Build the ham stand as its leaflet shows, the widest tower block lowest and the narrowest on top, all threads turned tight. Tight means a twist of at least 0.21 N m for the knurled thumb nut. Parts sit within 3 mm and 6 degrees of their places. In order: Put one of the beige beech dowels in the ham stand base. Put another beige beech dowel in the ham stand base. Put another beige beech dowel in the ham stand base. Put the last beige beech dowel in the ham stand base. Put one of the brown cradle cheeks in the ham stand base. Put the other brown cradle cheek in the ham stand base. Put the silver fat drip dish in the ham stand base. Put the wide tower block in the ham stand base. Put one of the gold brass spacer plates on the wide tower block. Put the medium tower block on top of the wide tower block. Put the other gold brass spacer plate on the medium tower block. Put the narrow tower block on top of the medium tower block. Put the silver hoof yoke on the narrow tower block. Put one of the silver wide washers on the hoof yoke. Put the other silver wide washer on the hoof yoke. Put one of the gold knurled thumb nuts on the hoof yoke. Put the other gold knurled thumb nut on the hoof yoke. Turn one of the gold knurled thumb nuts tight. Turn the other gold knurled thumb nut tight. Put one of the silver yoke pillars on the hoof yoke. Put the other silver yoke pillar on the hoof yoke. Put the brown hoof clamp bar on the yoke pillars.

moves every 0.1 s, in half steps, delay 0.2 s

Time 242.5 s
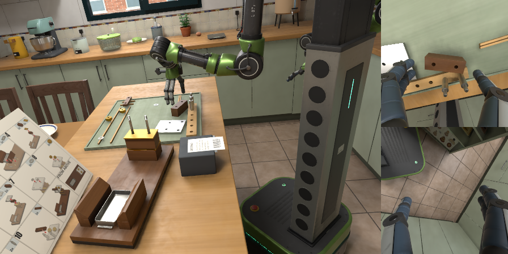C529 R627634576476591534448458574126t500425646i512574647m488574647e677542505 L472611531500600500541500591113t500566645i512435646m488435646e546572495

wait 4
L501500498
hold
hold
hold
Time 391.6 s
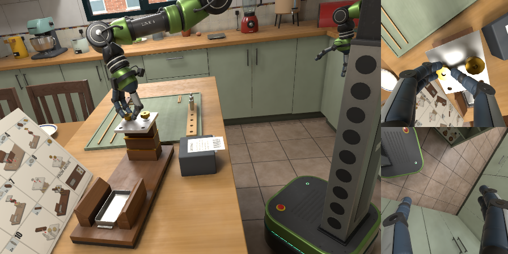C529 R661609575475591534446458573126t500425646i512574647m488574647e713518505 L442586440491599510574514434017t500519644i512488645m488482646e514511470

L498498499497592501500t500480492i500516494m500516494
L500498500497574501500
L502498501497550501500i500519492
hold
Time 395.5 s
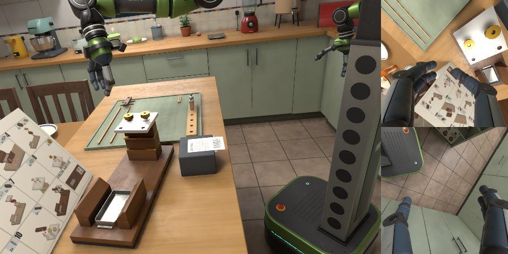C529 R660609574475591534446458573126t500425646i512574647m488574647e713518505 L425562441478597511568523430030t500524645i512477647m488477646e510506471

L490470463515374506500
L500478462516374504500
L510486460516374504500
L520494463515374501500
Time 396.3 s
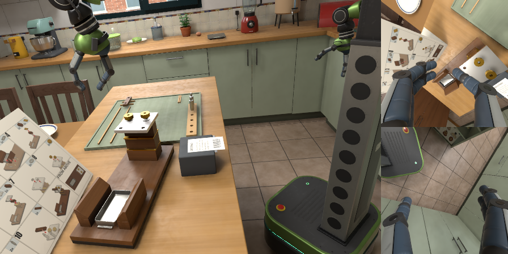C529 R661609574475591534446458573126t500425646i512574647m488574647e712518505 L423556430473595488581530551030t500524645i512477647m488477646e504487460

L556526498516372495500
L560530511517372493500
L563534522517372493500
L562534533516380491500
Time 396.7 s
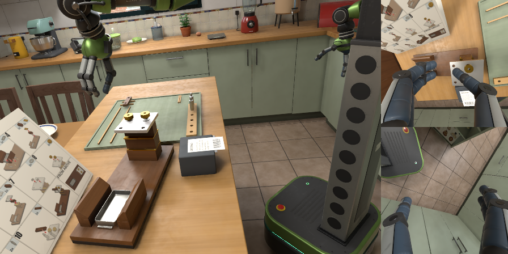C529 R661609574475591534446458573126t500425646i512574647m488574647e712518505 L430560428485597481532522592030t500524645i512477647m488477646e510498457

L559536538516390491500
L547536536514412491500
L534536529510434494500
L521526520506460497500
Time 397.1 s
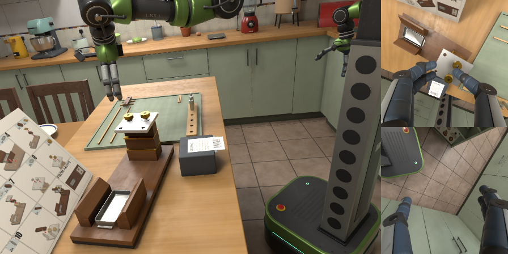C529 R661609574475591534446458573126t500425646i512574647m488574647e712518505 L438565431499599484479515597030t500524645i512477647m488477646e520513460

L512516511
hold
hold
hold
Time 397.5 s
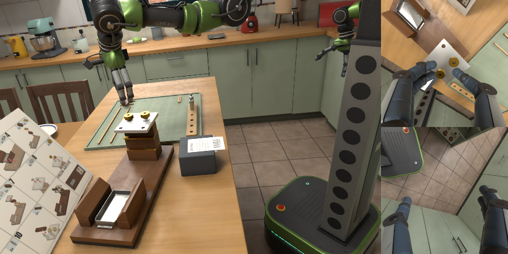C529 R661609574475591534446458573126t500425646i512574647m488574647e713518505 L442570435506599489452512587030t500524645i512477647m488477646e525520462

hold
B499496500
B496485500
B492474501
B491471501
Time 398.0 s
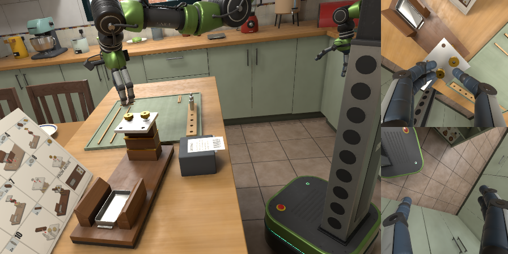C529 R661609575475591534446458573126t500425646i512574647m488574647e713518505 L443570435506599490452512587030t500524645i512477647m488477646e526520463

B493479500
L506494501
hold
hold
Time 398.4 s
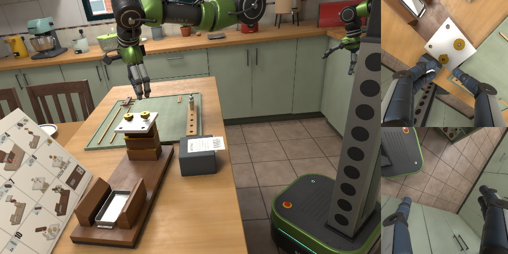C529 R673610579475591534447458573126t500425646i512574647m488574647e721518508 L455568440505599489452512587030t500524645i512477647m488477646e536521467

hold
hold
hold
hold
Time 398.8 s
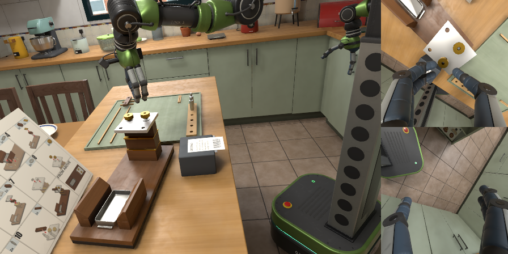C529 R670609578475591534446458573126t500425646i512574647m488574647e723518509 L452571438506599490452512587030t500524645i512477647m488477646e536520466

hold
hold
hold
hold
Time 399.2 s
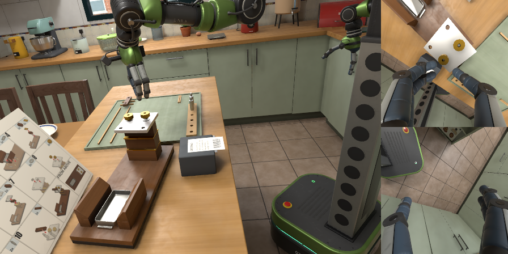C529 R671609579475591534447458573126t500425646i512574647m488574647e722518509 L453569439505599489452512587030t500524645i512477647m488477646e536520467

hold
hold
hold
L504496502500490500500
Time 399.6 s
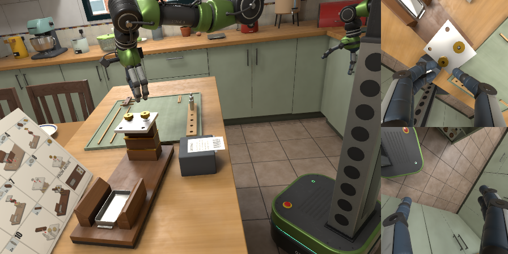C529 R671609578475591534446458573126t500425646i512574647m488574647e723518509 L452570439506599490452512587030t500524645i512477647m488477646e536520466

L503498499500478500500
L501500498500460500500
L504500497500444500500
L504500497500428500500
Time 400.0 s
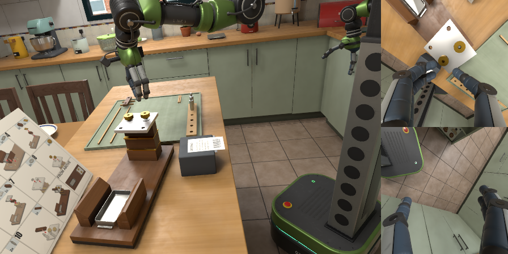C529 R671609579475591534446458573126t500425646i512574647m488574647e723518509 L453570439506599490447512584030t500524645i512477647m488477646e536520466

L505500498499418502500
L506502497499412502500
L506504497499410502500
L506508497499410502500
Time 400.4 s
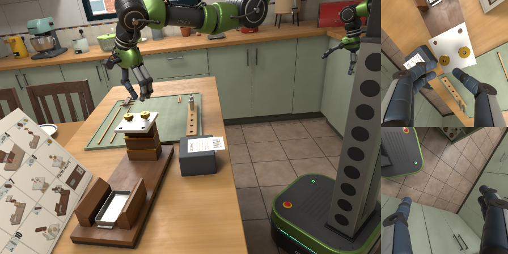C529 R671609578475591534446458573126t500425646i512574647m488574647e723518509 L453570438510599493420512559030t500524645i512477647m488477646e539523468

L504510497499410502500
L504516497499414502500
L504520497499422502500
L504526497499438502500
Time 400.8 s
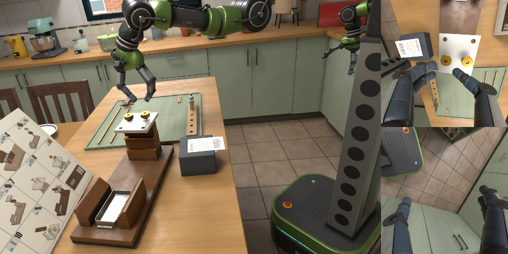C529 R671609579475591534446458573126t500425646i512574647m488574647e723518509 L454572438512599498402512516030t500524645i512477647m488477646e542527471

L503530499499454502500
L503522499
L502514501500486500500
hold
